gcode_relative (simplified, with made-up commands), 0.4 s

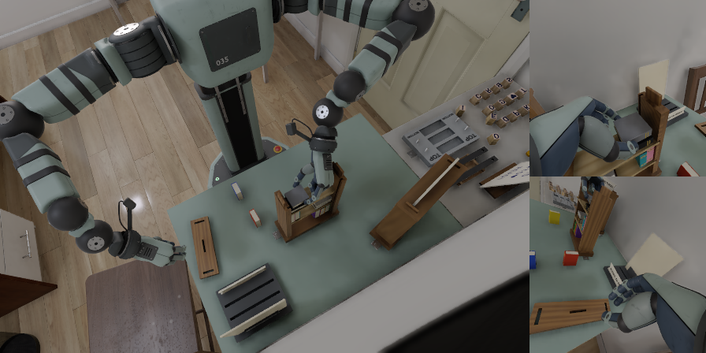R 442 -357 141, -18 25 -95, 81 58 0, 19, tips 13 24 104, 20 55 105, 5 55 106, -8 34 55. L 495 -14 208, 1 -64 -77, -100 0 -1, 25, tips 14 -13 104, 13 -63 105, 5 -38 55, -8 -36 48. Base. Camera 748 -182 891, -44 14 -89, 46 88 -9

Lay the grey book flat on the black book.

T1 G91 G1 X0.0 Y0.0 Z0.0 A0.0 B0.0 C0.0 S18.8
T2 G91 G1 X-0.3 Y-0.1 Z-0.5 A0.0 B0.0 C0.0 S9.9
